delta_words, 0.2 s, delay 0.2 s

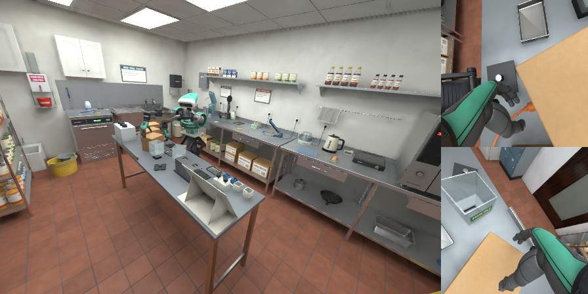R -740 614 1674, 12 94 30, -34 33 -88, 89, tips 15 -6 124, 24 98 126, 6 98 126, -10 40 66, -21 39 60. L -650 744 1874, -55 83 9, -81 -56 18, 35, tips 16 -19 125, 23 -68 125, 6 -68 125, -10 -41 66, -22 -39 60. Base. Camera 1679, 4 38 92, 100 -9 0

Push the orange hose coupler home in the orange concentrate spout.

R right 1 up 12 away 2 tipaway 0 open 1t500500500i500502500m500501500r500500500l500500500 L right 8 up 33 away 34 tipnear 7 cw 13 tipright 6 close 3t499498499i500499500m500500500r500500500l500500500 B500500500
